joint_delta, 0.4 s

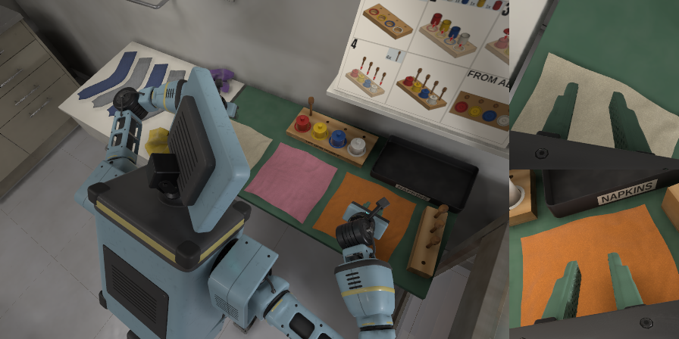R joints 107 104 -70 139 59 -55 53, 456 -436 903, 74 -6 -67, -8 -100 0, 30. L joints 130 41 -85 112 72 -94 82, 565 185 898, 42 9 -90, 21 -98 0, 34. Torso joints 285. Base. Camera 22 -441 1813, 35 38 -85, 54 -83 -15

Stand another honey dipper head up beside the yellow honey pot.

R510641446501508564486500 L499500499499499500500500 B500500500
